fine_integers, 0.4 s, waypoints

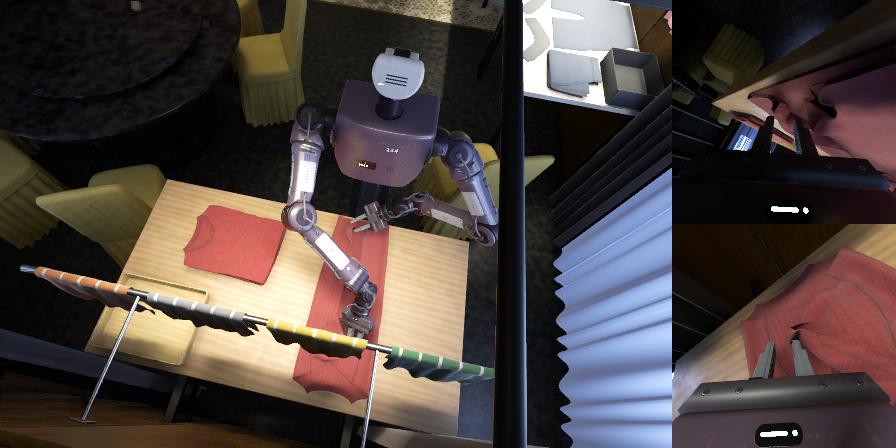R 622 54 843, 81 0 -59, -29 -87 -40, 24. L 152 -27 839, 30 -75 -59, 74 58 -35, 28. Base. Camera 881 -11 2265, -45 -6 -89, -22 98 4
62176,5421,84303,-25206,6681,-12806,2383,15213,-2738,83855,8510,21978,-8684,2802,0,0,0

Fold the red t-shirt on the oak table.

59621,6211,87100,-25180,6653,-12863,3583,14781,166,85984,8503,21978,-8701,3601,2,5,1
